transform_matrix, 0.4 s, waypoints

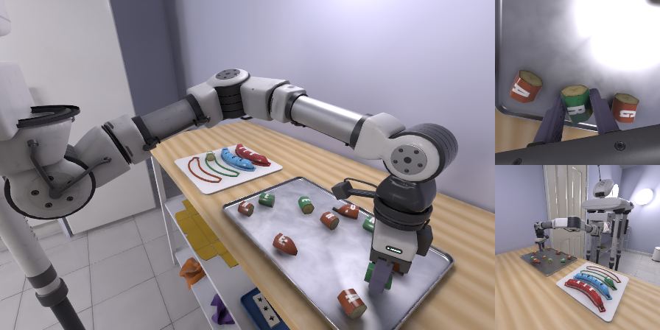R 658 -342 38, 0 1 -100, 89 46 1, 33. Base. Camera 326 -458 379, 49 76 -43, 84 -55 -2
matrix: -0.455 0.890 0.001 0.658 0.890 0.455 0.009 -0.342 0.008 0.005 -1.000 0.038; gripper: 0.033
base: 0.000 0.000 0.000

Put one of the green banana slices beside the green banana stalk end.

matrix: -0.415 0.910 0.003 0.657 0.910 0.415 0.008 -0.301 0.006 0.006 -1.000 0.076; gripper: 0.032
